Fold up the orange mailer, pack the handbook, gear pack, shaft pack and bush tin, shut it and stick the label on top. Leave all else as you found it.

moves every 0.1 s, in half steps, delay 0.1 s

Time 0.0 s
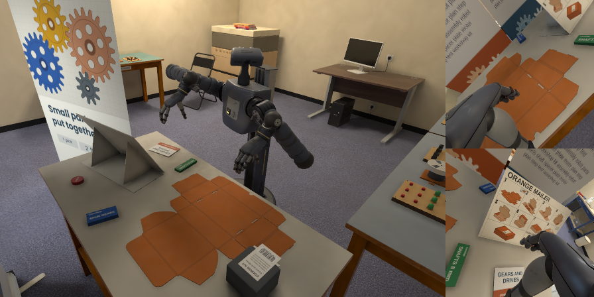C528 R438631560500600500415500448096t515488623i521606624m504606625r487607622l472604602e426592647 L527652489500600500585500552096t515512623i521394624m504394625r487393622l472396602e599662519

hold
R500496500 L500496500
R500486500e500486500 L500486500e500486500
R500472500e500470500 L500472500e500472500
R501458502e500460500 L500458500e500460500
R501450502e500456500 L501450502e499452496
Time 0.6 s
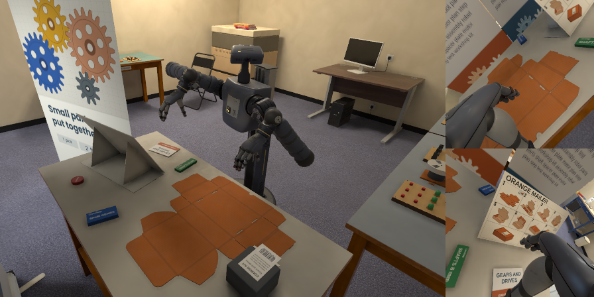C528 R438627560500600500415500448096t515488623i521606624m504606625r487607622l472604602e426589647 L527648489500600500585500552096t515512623i521394624m504394625r487393622l472396602e599658519

R500450500e502454499 L500450500e499452496
R500454500e502456499 L500452500e499454498
R500456500e500456500 L500456500e500456500
R500458500e500458500 L500458503e501458502
R500456500e500458500 L500458503e500458500
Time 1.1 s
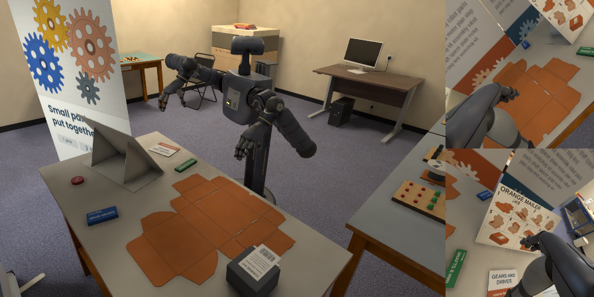C528 R438614560500600500415500448096t515488623i521606624m504606625r487607622l472604602e426577647 L527635489500600500585500552096t515512623i521394624m504394625r487393622l472396602e599646518

R500458500e500458500 L500458500e500458500
R500458500e500458500 L500458500e500458500
R500460503e498458501 L500460500e500460500
R500460503e498458501 L500460500e500460500
R500460500e500460500 L500460500e500460500
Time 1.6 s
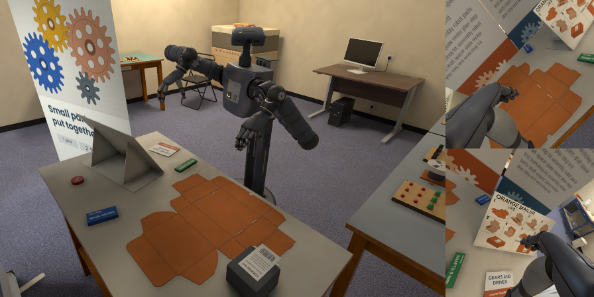C528 R438602560500600500415500448096t515488623i521606624m504606625r487607622l472604602e426565647 L527624489500600500585500552096t515512623i521394624m504394625r487393622l472396602e599635518

R500466500e499464498 L500466500e501466504
R500478500e497472500 L500478500e500476507
hold
hold
hold
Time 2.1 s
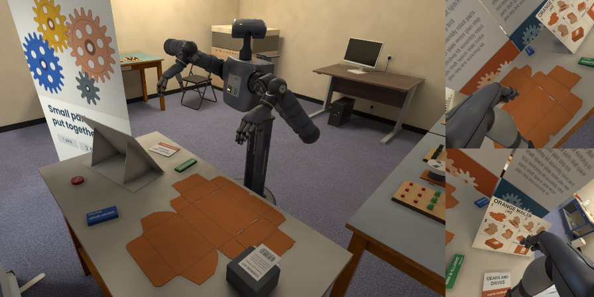C528 R438597560500600500415500448096t515488623i521606624m504606625r487607622l472604602e426557647 L527618489500600500585500552096t515512623i521394624m504394625r487393622l472396602e599627519

hold
hold
hold
B500500504
B500500511
B500500518
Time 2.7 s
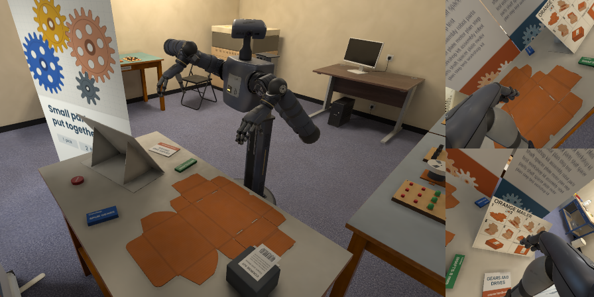C528 R439596559500600500415500447096t515488623i521606624m504606625r487607622l472604602e426557646 L528618489500600500585500553096t515512623i521394624m504394625r487393622l472396602e599627519

B500500524
L503500500 B500500531
R502500499 B500500537
B500500543
B500500548
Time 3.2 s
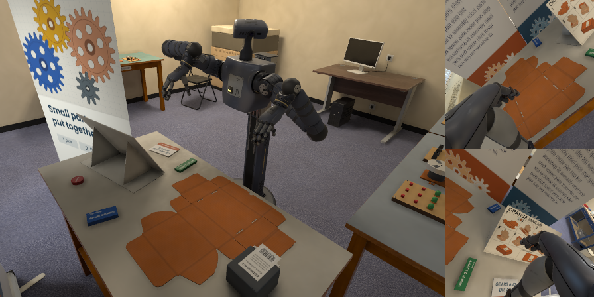C528 R448596549500600500421500438096t515488623i521606624m504606625r487607622l472604602e425557635 L544618489500600500579500562096t515512623i521394624m504394625r487393622l472396602e610627526

L503500500 B500500554
B500500559
R503498500 B500500563
B500500567
B500500572
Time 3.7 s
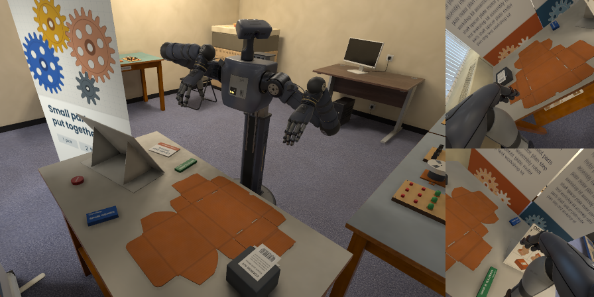C528 R469596531500600500437500423096t515488623i521606624m504606625r487607622l472604602e428557611 L576618493500600500563500577096t515512623i521394624m504394625r487393622l472396602e631628543

B500500576
L501498502 B500500578
B500500580
R500500500 B500500583
B500500585
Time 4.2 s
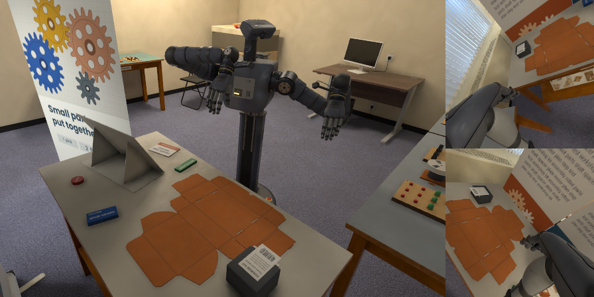C528 R502596515500600500461500408096t515488623i521606624m504606625r487607622l472604602e440557581 L615618509500600500539500592096t515512623i521394624m504394625r487393622l472396602e654628572

B500500585
B500500586
B500500586
B500500585
B500500584
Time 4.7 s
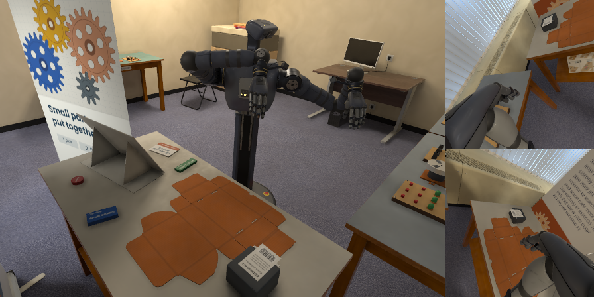C528 R543597509500600500493500400096t515488623i521606624m504606625r487607622l472604602e462557551 L652618539500600500507500600096t515512623i521394624m504394625r487393622l472396602e668628611

B500500583
B500500581
B500500578
B500500575
B500500571
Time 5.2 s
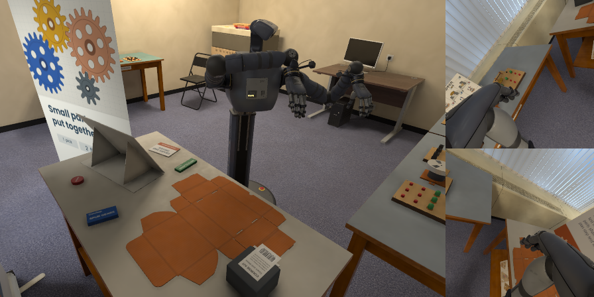C528 R577597514500600500520500402096t515488623i521606624m504606625r487607622l472604602e491557532 L674618573500600500480500598096t515512623i521394624m504394625r487393622l472396602e670628651

B500500567
B500500562
B500500558
L499500498 B500500553
R497500500 B500500547
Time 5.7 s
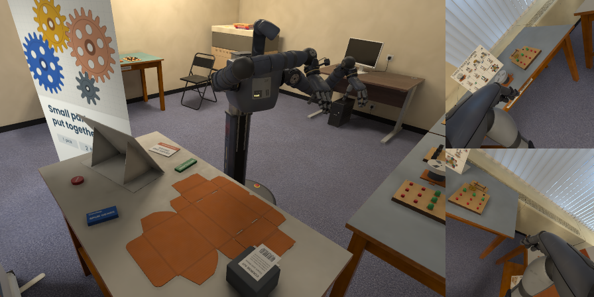C528 R608596528500600500545500411096t515488623i521606624m504606625r487607622l472604602e518557523 L685618611500600500455500589096t515512623i521394624m504394625r487393622l472396602e662628682

B500500541
B500500535
B500500529
B500500523
R499500498 B500500516
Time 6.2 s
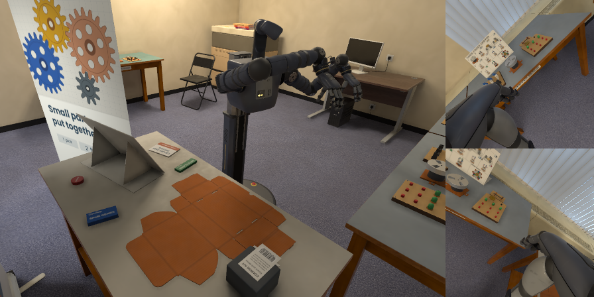C528 R622596538500600500557500418096t515488623i521606624m504606625r487607622l472604602e535557521 L688618631500600500443500582096t515512623i521394624m504394625r487393622l472396602e654628699

R496500498 L499498496 B500500509
B501500503
B506500501
B516500500
L503502498 B526500499
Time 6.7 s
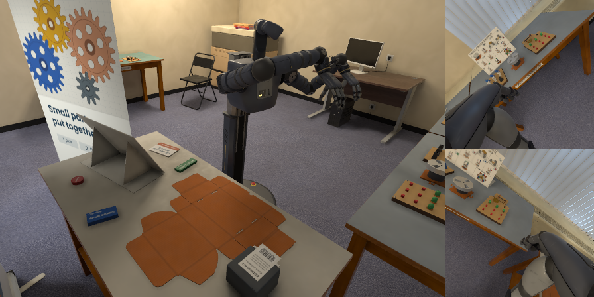C528 R624596540500600500559500419096t515488623i521606624m504606625r487607622l472604602e539557520 L688617633500600500441500581096t515512623i521394624m504394625r487393622l472396602e653627702

R507504493 B536500499
B544500499
B552500499
B558500500
B563500500
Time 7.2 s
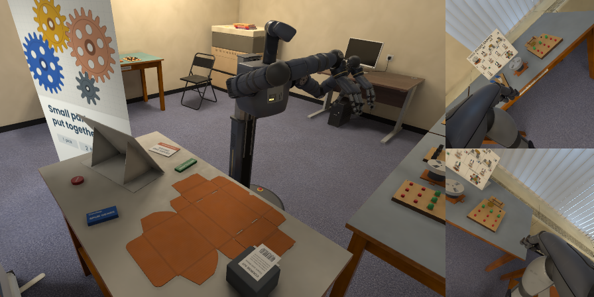C528 R638596520500600500559500419096t515488623i521606624m504606625r487607622l472604602e551557504 L702618614500600500441500581096t515512623i521394624m504394625r487393622l472396602e665627686

B567500500
B569500499
B569500500
B568500500
B566500500
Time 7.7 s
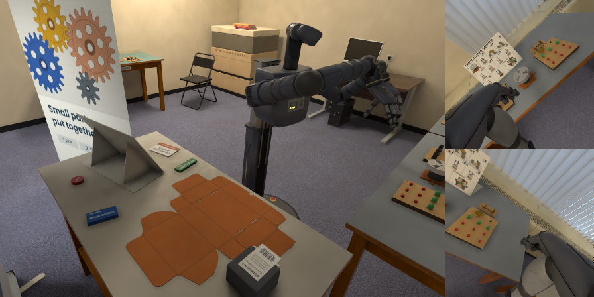C528 R657597494500600500559500419096t515488623i521606624m504606625r487607622l472604602e572557475 L721618587500600500441500581096t515512623i521394624m504394625r487393622l472396602e686627657

R498498501 B562500499
B556500499
B549500500
B541500500
B532500500
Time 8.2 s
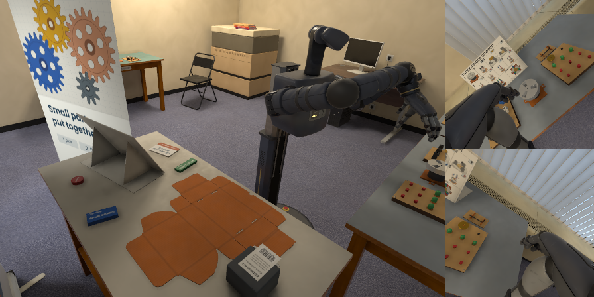C528 R676597467500600500559500419096t515488623i521606624m504606625r487607622l472604602e590557449 L740618561500600500441500581096t515512623i521394624m504394625r487393622l472396602e705627631

B523500500
B513500500
B504500499
B500500494
B499500487
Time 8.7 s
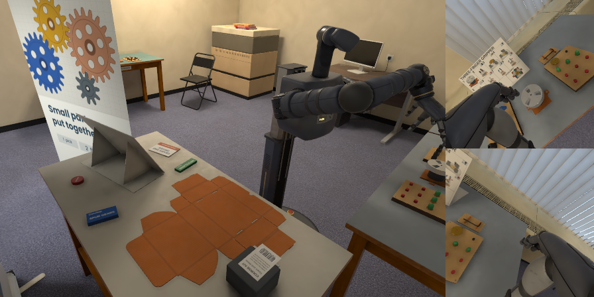C528 R682597459500600500558500419096t515488623i521606624m504606625r487607622l472604602e597557440 L746618552500600500442500581096t515512623i521394624m504394625r487393622l472396602e711627622

B499500479
B500500472
L499500496 B500500465
B500500458
B500500452
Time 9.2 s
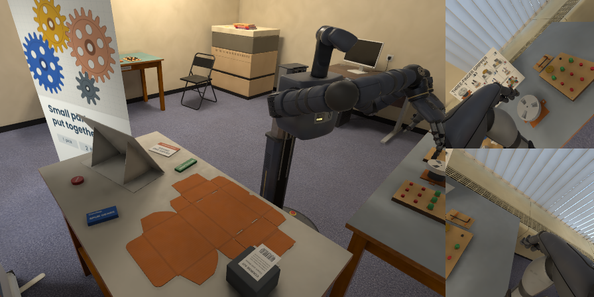C528 R672597451500600500550500413096t515488623i521606624m504606625r487607622l472604602e587557441 L745618538500600500450500587096t515512623i521394624m504394625r487393622l472396602e716627613

R497500500 L497498500 B500500447
R496500498 B500500441
B500500436
L499500498 B500500431
B500500427
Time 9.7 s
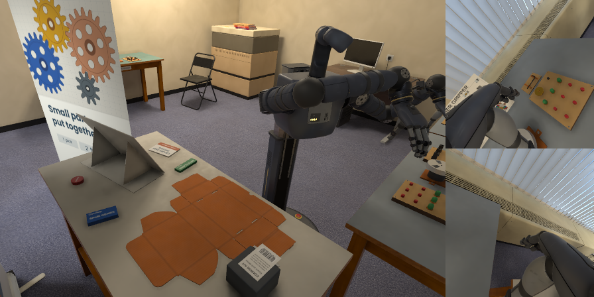C528 R647596438500600500530500405096t515488623i521606624m504606625r487607622l472604602e563557446 L738618507500600500470500595096t515512623i521394624m504394625r487393622l472396602e726627587

B500500423
B500500421
B500500419
B500500417
B500500415
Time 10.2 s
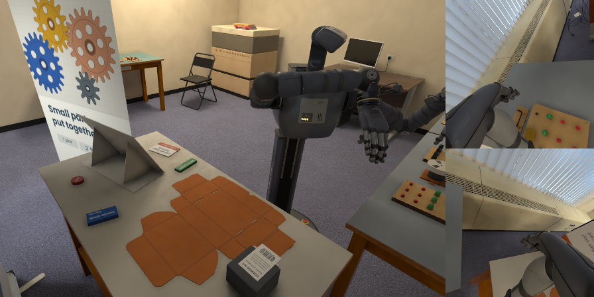C528 R611596429500600500501500400096t515488623i521606624m504606625r487607622l472604602e533557460 L718618468500600500499500600096t515512623i521394624m504394625r487393622l472396602e729627550

B500500414
L497498500 B500500415
R498500501 B500500416
B500500417
L501500502 B500500419
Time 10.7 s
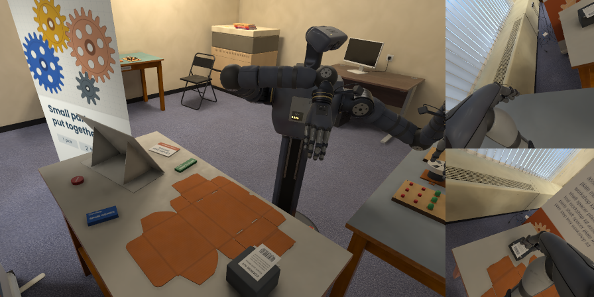C528 R571596431500600500470500405096t515488623i521606624m504606625r487607622l472604602e507557486 L684618435500600500530500595096t515512623i521394624m504394625r487393622l472396602e721627509

B500500423
B500500426
B500500430
B500500434
B500500439
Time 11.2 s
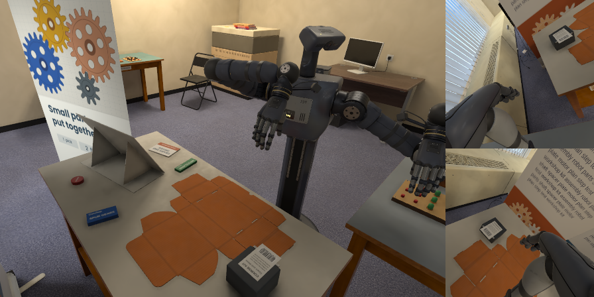C528 R538596444500600500445500417096t515488623i521606624m504606625r487607622l472604602e491557515 L647618417500600500555500583096t515512623i521394624m504394625r487393622l472396602e703627476

B500500444
R502500499 B500500451
L503500500 B500500457
B500500463
B500500470
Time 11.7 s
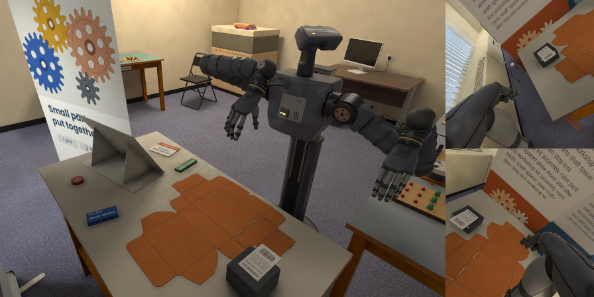C528 R518596457500600500430500429096t515488623i521606624m504606625r487607622l472604602e485558537 L620618410500600500570500571096t515512623i521394624m504394625r487393622l472396602e685627457

B500500478
R502498499 B500500485
R503498498 L503500500 B500500492
hold
L503500500
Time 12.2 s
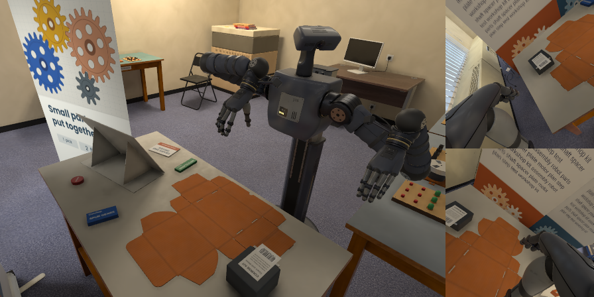C528 R512596463500600500426500433096t515488623i521606624m504606625r487607622l472604602e484557546 L611618409500600500574500567096t515512623i521394624m504394625r487393622l472396602e677627451

hold
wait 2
Lm500501500
Li498500500m500515500r500508501l500501501
Li496500500m500547485r500538496l502520507
Li495500500m501555465r502563471l505552498
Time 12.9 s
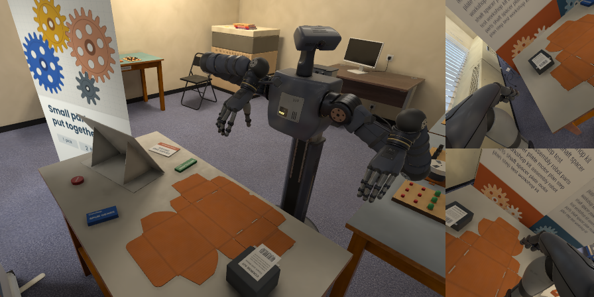C528 R512596462500600500426500433096t515488623i521606624m504606625r487607622l472604602e484557545 L612618409500600500574500567096t515512623i521394624m504397625r487395622l472396602e677627451

Lm502542453r502554450l507563471
Li498500500m502518464r502527451l505542452
Lr501505472
Ll500500482
hold
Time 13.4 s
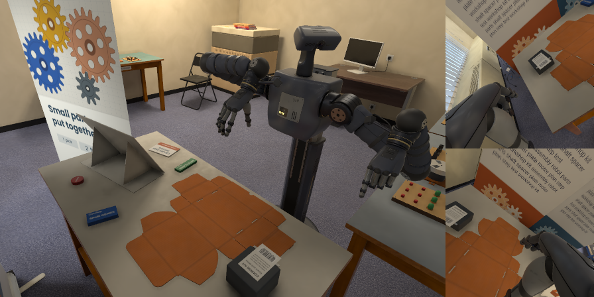C528 R512596462500600500426500433096t515488623i521606624m504606625r487607622l472604602e484557545 L612618409500600500574500567072t515512623i516395624m506456576r490460569l478462565e677627451

Lm500500499r500500499l501500498
R506504501499500496500
R514510499498498487500
R526518499496498478500e490518503
R539522499497498468500e489518505
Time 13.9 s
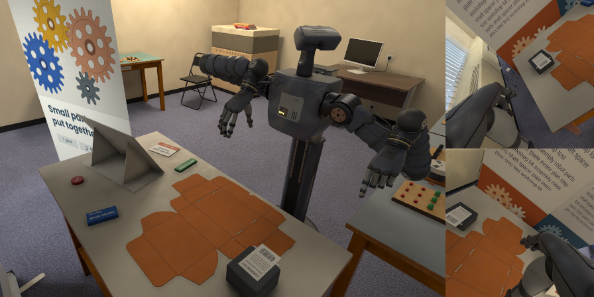C528 R515598462507600499426504433096t515488623i521606624m504606625r487607622l472604602e483559545 L612618409500600500574500567072t515512623i516395624m506456574r490460566l479461560e677627451

R550524501495496459500e485526506
R561522503495498449500e480534510
R571518506497500441500e478542511
R580510509495502432500e474550516
R585496512496506422500e474554519
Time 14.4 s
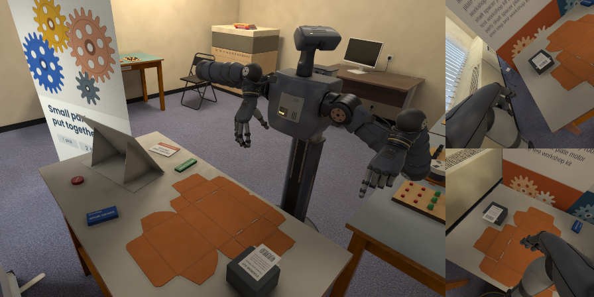C528 R532603463549587496436533431096t515488623i521606624m504606625r487607622l472604602e479566547 L612618409500600500574500567072t515512623i516395624m506456574r490460566l479461560e677627451

R585478515500510414500e474562521
R577460518503512404500e476570522
R566440519507516397500e477572529
R546422519512520390500e479576535
R519408516519524386500e480580541
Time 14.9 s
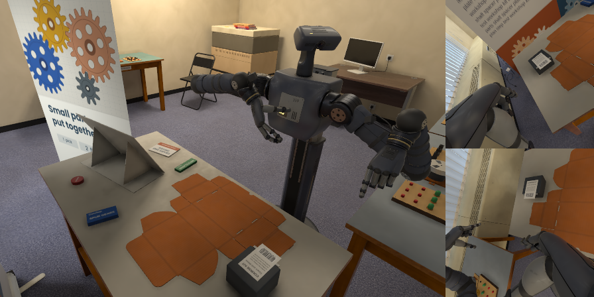C528 R555590466597520487476574438096t515488623i521606624m504606625r487607622l472604602e472583553 L612618409500600500574500567072t515512623i516395624m506456574r490460566l479461560e677627451

R488402511525526381500e484582546
R456400507530526377500e491582546
R425406502533524375500e495578548
R400420498534524377500e499572547
R385438494535522384500e503564542
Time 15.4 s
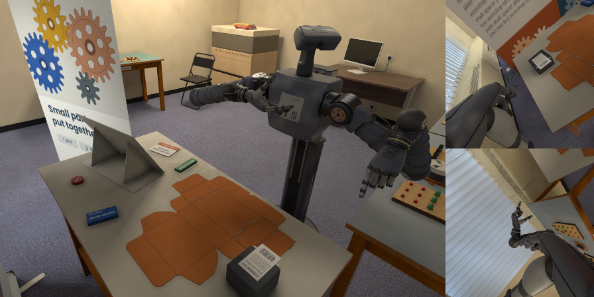C528 R547564467567437461545576454096t515488623i521606624m504606625r487607622l472604602e469603565 L612618409500600500574500567072t515512623i516395624m506456574r490460566l479461560e677627451

R381456492535518391500e506554533
R381478489534516397500
R383504491536516400500
R387530493540514405500e510540527
R393558496544514407500e511540526
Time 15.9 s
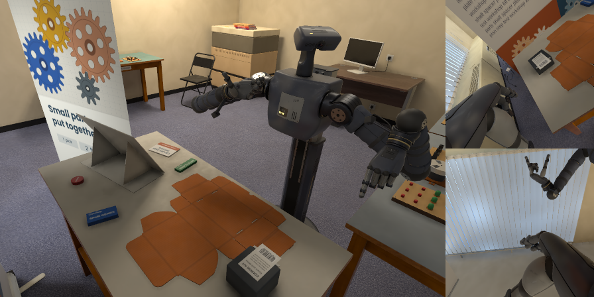C528 R509555464475434429590512458096t515488623i521606624m504606625r487607622l472604602e470615574 L612618409500600500574500567072t515512623i516395624m506456574r490460566l479461560e677627451

R403584499549512411500e511536529
R414604508552512411500e510532535
R430622519555512411500e510528537
R446632531556514413500e509524540
R463632544555514419500e508518541
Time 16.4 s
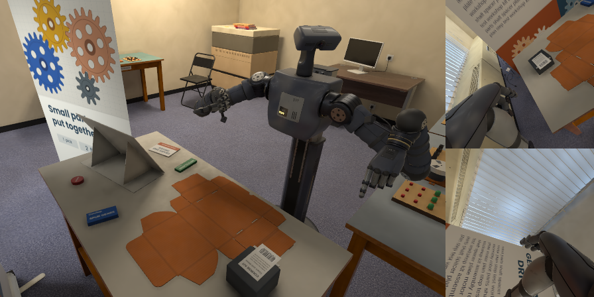C528 R484585466440511420572464441096t515488623i521606624m504606625r487607622l472604602e473624583 L612618409500600500574500567072t515512623i516395624m506456574r490460566l479461560e677627451

R483626554554512424500e508514541
R498618563553512430500e508512539
R512604568552510435500e507510534
R520590569548508443500e508508531
R525576568544508451500e507506530
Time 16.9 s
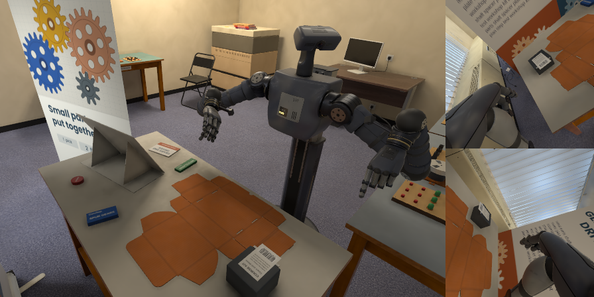C528 R484619483464578449538462416096t515488623i521606624m504606625r487607622l472604602e475628594 L612618409500600500574500567072t515512623i516395624m506456574r490460566l479461560e677627451

R526562567541508458500e506502525
R528550563538506463500e505502521
R525538556532504469500e504502516
R522528548527502476500e502502513
R518520539522502482500e503500510
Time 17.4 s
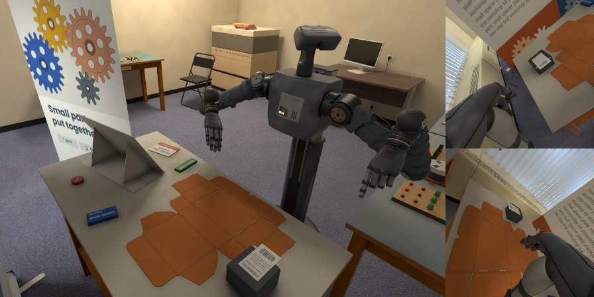C528 R492634501494598480523482404096t515488623i521606624m504606625r487607622l472604602e477630601 L612618409500600500574500567072t515512623i516395624m506456574r490460566l479461560e677627451

R514514527515500487500e502500506
R509508516509500491500
hold
R500500503502500499500
hold
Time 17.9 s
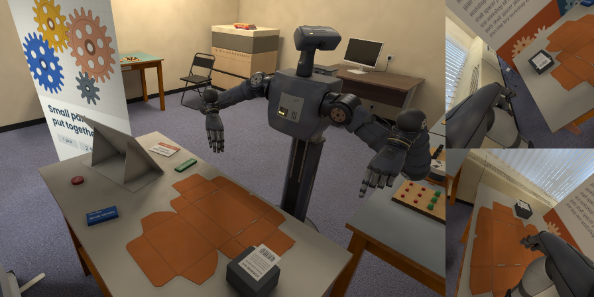C528 R495637506502599489521489403096t515488623i521606624m504606625r487607622l472604602e478630604 L612618409500600500574500567072t515512623i516395624m506456574r490460566l479461560e677627451

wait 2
Rm500497500
Ri498500500m500480498r500487501l500497502
Ri496500500m500453483r500460494l502476507
Ri495500500m502444459r502439468l506444494
Rm502460454r503449451l507439465
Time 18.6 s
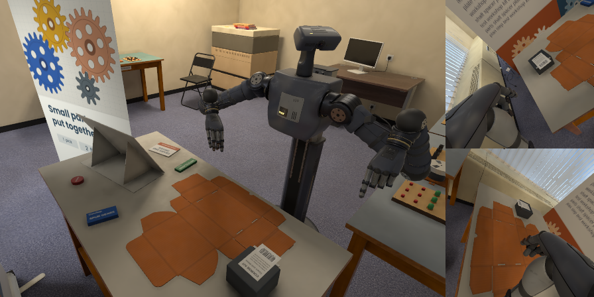C528 R495637507502599490521489403085t515488623i518606624m504571616r487578620l473589608e477630604 L612618409500600500574500567072t515512623i516395624m506456574r490460566l479461560e677627451

Ri498500500m502484467r502475453l504461454
Rr501495474l502490464
Rm500500496l500501488
Rt500501500i500498500r500500497l501501495 Lt500498500i500501500
R499510498t500510501i500490501 L492506503500504500500t500490501i500509501
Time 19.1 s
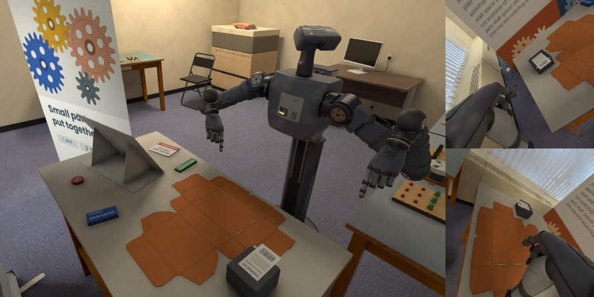C528 R495637507502599490521489403072t515488623i516605624m506544575r490540567l478538562e477630604 L612618409500600500574500567072t515512623i516395624m506456574r490460566l479461560e677627451

R497524500t500513501i500488501 L481516508500510500500t500487501i500512501
R493546500t500514499i499485494 L466534517498518501500t500487499i499516496
R488568501t500512494i500486488 L450550526498526504500t500488493i500514489
R486584501t500513486i501487483 L439560532498532504500t500487485i500514483
R484594499500498500500t500511484i500496492 L433564534498534504500t501489485i500504492
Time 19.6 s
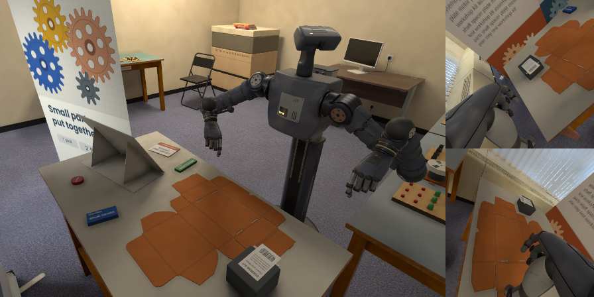C528 R493649506503599490521490403042t515507621i515583616m506544575r490540566l479539560e480633607 L603626413498600499584502554042t515493620i515417618m506456574r490460566l479461560e676631453

R484598499t500504491i500497494 L430566533498536504500t500495491i500503493
R486598498t500501497i500499499 L430568533498538504500t500498498i500501500
R492588499t500503501i501495499m500500498r500500499l500501498 L430568533499538506500t500496500i501505499m500500499r500500498l500499498
R494578499500500503500t500501499i500499500m501500500r500501500l500500499 L429568534501536504500t500500499i500501500m500501500r500499500l500499500
R497558500t500504499i500497499m500500499r500500499l500500499 L429566534501536504500t500496499i501503498m500500499r500500499l500500499
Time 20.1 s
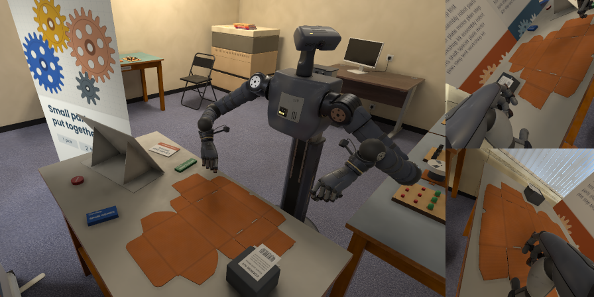C528 R490674506503599490522490403030t516516609i516577609m506544574r490540566l479539559e487640611 L584644422495600499597505523029t516484609i516423610m506456574r490460565l479461559e674635454

R502540499t501500498i500502499 L429566531499536506500t500494499i501506498m500500497r500500497l500500497
R502520499t500500498m500500501r500500501l500500501 L429568531499538506500t500492499i501507498m500500497r500500497l501500497
R500508500t500499499m500500501r500500501 L429568531499538506500t500503499i499497500m500500501r500500501l500500501
L432568532499534506500i499494500m500500503r500500502l500500502
L435568530501532504500r500500502e442546502
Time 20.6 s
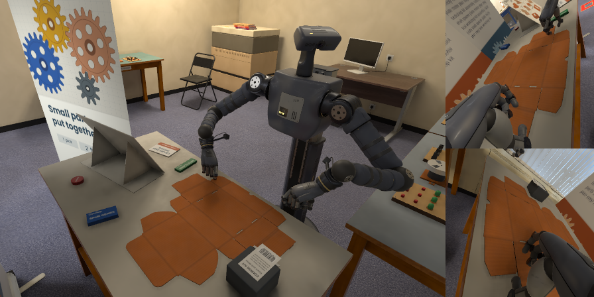C528 R489681506502599490522490403030t516516607i516578608m506544574r490540566l478539560e489642612 L567661430493600501599507492021t516478607i517429607m506457572r490460563l479461557e665639450

R500498500 L449570525501526504500r500500501l500500501e450542509
L463568517501518504500r500500501
L480556510500510503500
L494540505
L501524502
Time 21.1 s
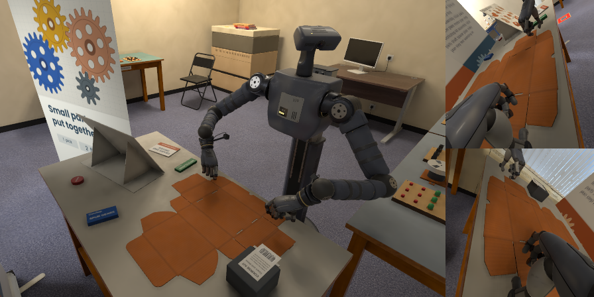C528 R489681506502599490522490403030t516516607i516578608m506544574r490540566l478539560e489642612 L555679436490599503595510471030t516484607i516423608m506456574r490460566l478461559e654648451

hold
hold
hold
R500510500 L498510501
R502522499 L497522502
